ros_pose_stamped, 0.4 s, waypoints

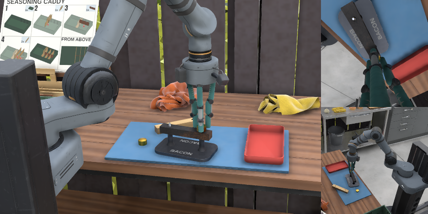R 444 -326 104, -1 0 -100, 99 10 -1, 26. Camera -795 -570 674, 89 26 -37, 26 -96 -5
pose: {position: {x: 0.4440, y: -0.3260, z: 0.1044}, orientation: {x: -0.669, y: -0.743, z: 0.002, w: 0.002}}
gripper: {position: 0.0256}

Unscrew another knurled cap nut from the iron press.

pose: {position: {x: 0.4439, y: -0.3261, z: 0.1042}, orientation: {x: -0.741, y: -0.671, z: 0.002, w: 0.002}}
gripper: {position: 0.0358}
